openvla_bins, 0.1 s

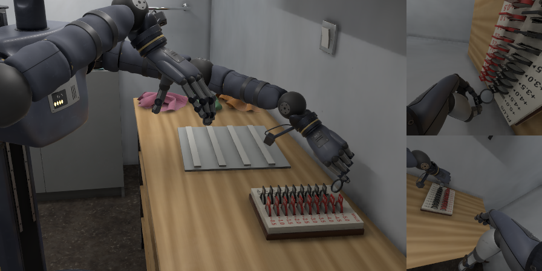R -42 -48 906, -3 92 39, 95 15 -29, 96, tips 15 -12 123, 21 106 124, 4 106 125, -13 107 122, -28 104 102. L 357 102 1130, 65 67 35, -11 -38 92, 9, tips 16 -30 124, 16 -64 125, 7 -44 67, -10 -41 60, -21 -40 54. Base. Camera 627, 3 -92 -39

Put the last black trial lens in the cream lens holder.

128 128 128 128 128 128 255 128 128 128 128 128 128 128 128 128 128 128 128 128 128 128 128 131 130 128 128 128 0 128 128 128 128 128 128 128 128 128 128 128 128 128 128 128 128 128 128
